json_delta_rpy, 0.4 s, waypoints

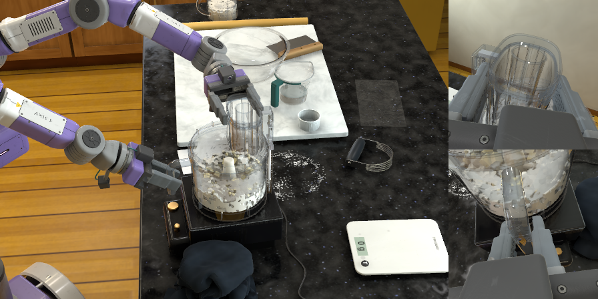R 611 252 186, 53 63 -57, 77 -64 0, 23. L 698 391 333, 86 -50 -9, -50 -87 0, 73. Camera 1551 -626 1297, -52 58 -63, 76 65 -2

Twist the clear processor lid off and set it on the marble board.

{"right": {"position": {"x": -0.4, "y": -0.4, "z": -0.2}, "rotation": {"roll": -0.4, "pitch": 0.4, "yaw": -0.3}, "grip": 0.00}, "left": {"position": {"x": 1.0, "y": -1.0, "z": 0.4}, "rotation": {"roll": -0.1, "pitch": 0.1, "yaw": 0.1}, "grip": 0.67}}
